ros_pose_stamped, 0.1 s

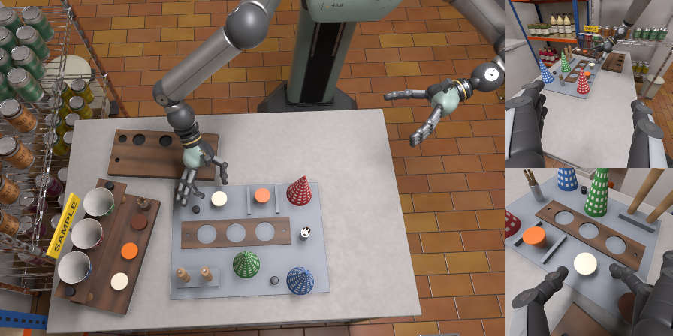R 630 -449 88, 64 31 -70, 55 -83 14, 63, tips 0 -41 145, 23 103 129, 0 39 146, -23 103 129. L 512 83 260, 29 -90 -34, -96 -27 -9, 126, tips 0 76 145, 23 -74 147, 0 -74 147, -23 -74 147. Base. Camera 1062 -355 1255, -39 2 -92, 4 100 1
right_pose: {position: {x: 0.6296, y: -0.4492, z: 0.0877}, orientation: {x: -0.875, y: -0.291, z: -0.384, w: 0.048}}
right_gripper: {position: 0.0627}
right_thumb: {thumb_x: 0.0000, thumb_y: -0.0413, thumb_z: 0.1447}
right_index: {index_x: 0.0230, index_y: 0.1027, index_z: 0.1288}
right_middle: {middle_x: 0.0000, middle_y: 0.0391, middle_z: 0.1464}
right_ring: {ring_x: -0.0230, ring_y: 0.1027, ring_z: 0.1288}
left_pose: {position: {x: 0.5122, y: 0.0826, z: 0.2598}, orientation: {x: 0.636, y: -0.513, z: 0.481, w: 0.317}}
left_gripper: {position: 0.1261}
left_thumb: {thumb_x: 0.0000, thumb_y: 0.0758, thumb_z: 0.1449}
left_index: {index_x: 0.0230, index_y: -0.0741, index_z: 0.1465}
left_middle: {middle_x: 0.0000, middle_y: -0.0741, middle_z: 0.1465}
left_ring: {ring_x: -0.0230, ring_y: -0.0741, ring_z: 0.1465}
base: {forward: 0.0000, left: 0.0000, turn_left: 0.000}

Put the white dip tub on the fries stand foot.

right_pose: {position: {x: 0.6324, y: -0.4447, z: 0.0782}, orientation: {x: -0.875, y: -0.291, z: -0.384, w: 0.049}}
right_gripper: {position: 0.0588}
right_thumb: {thumb_x: 0.0000, thumb_y: -0.0393, thumb_z: 0.1447}
right_index: {index_x: 0.0230, index_y: 0.1029, index_z: 0.1285}
right_middle: {middle_x: 0.0000, middle_y: 0.0366, middle_z: 0.1464}
right_ring: {ring_x: -0.0230, ring_y: 0.1029, ring_z: 0.1285}
left_pose: {position: {x: 0.5120, y: 0.0827, z: 0.2599}, orientation: {x: 0.636, y: -0.513, z: 0.481, w: 0.317}}
base: {forward: 0.0000, left: -0.0001, turn_left: 0.000}
